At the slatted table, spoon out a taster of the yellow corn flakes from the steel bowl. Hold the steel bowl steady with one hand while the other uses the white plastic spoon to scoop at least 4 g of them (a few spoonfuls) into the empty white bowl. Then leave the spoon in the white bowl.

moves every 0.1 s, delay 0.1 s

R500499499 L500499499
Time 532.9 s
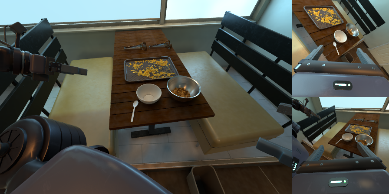C547 R561550284440536572577502564110e617575179 L443565345566558548574461445110e390571253

R500497499 L500497499
R499490498e500491500 L499490498e500491500
R499482498e500483500 L499482498e500483499
R500476498e501478501 L499476498e499478501
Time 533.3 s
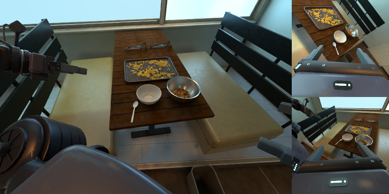C547 R561550284440536572577502564110e617576179 L443564345566558548574461445110e390571253

R500476498e501477501 L500476499e499479502
R500478499e500478500 L500478499e500479501
R499480499e500479500 L500479499e500479499
R499482499e499482500 L500482499e500481499
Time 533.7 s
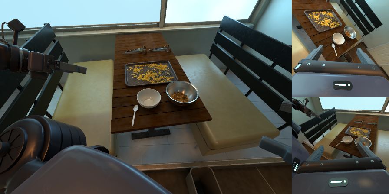C547 R561549284440536572577502564110e617575179 L443563345566558548574461445110e389571254

R499487499e498487499 L499488498e502485497
L499495498
R500499498
R500500498
